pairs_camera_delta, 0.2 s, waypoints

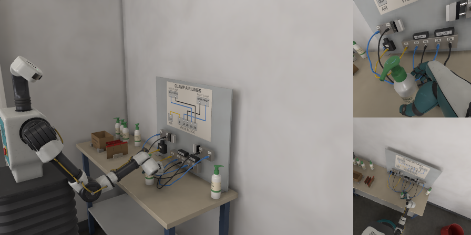R -153 306 1657, -50 42 76, 78 -17 61, 75, tips 15 2 124, 21 91 126, 4 92 125, -13 92 121, -28 94 108. Base. Camera 809, 0 -97 -26

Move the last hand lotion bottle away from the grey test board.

position x=+13 y=-6 z=-18 rotation rx=-0.5 ry=+0.1 rz=-0.4 grip=+1 thumb thumb_x=+0 thumb_y=+0 thumb_z=+0 index index_x=+0 index_y=+0 index_z=+0 middle middle_x=+0 middle_y=+0 middle_z=+0 ring ring_x=+0 ring_y=+0 ring_z=+0 little little_x=+0 little_y=+0 little_z=+0 | base forward=+0 left=+0 turn_left=+0.0
